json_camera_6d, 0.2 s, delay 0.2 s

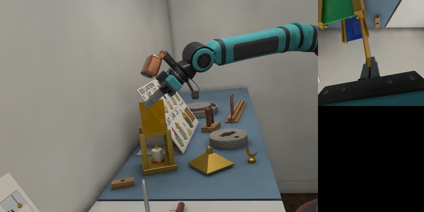R -36 -5 1012, -73 69 4, 13 19 -97, 2. Camera 445, -13 -97 -21
{"arm": {"position": [-0.036, -0.005, 1.012], "rotation": [0.677, 0.700, 0.228, 0.126, 0.194, -0.973], "gripper": 0.002}}

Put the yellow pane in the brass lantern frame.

{"arm": {"position": [-0.026, 0.074, 1.030], "rotation": [0.677, 0.700, 0.228, 0.127, 0.194, -0.973], "gripper": 0.000}}
